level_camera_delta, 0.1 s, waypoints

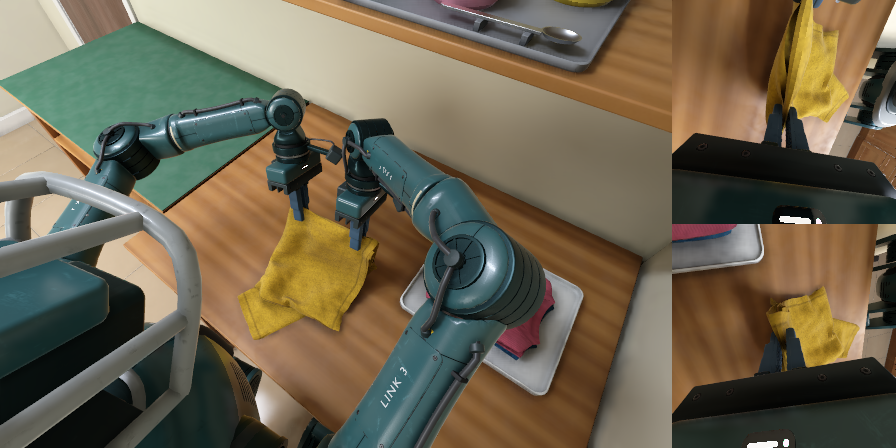R 36 565 374, -6 96 -28, -53 -27 -80, 8. L -78 565 444, 6 93 -35, -53 -27 -80, 7. Base. Camera 1492, -1 81 59, 100 1 0

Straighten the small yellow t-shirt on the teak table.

R521535527500500500499 L521535527500500500497 B500500500
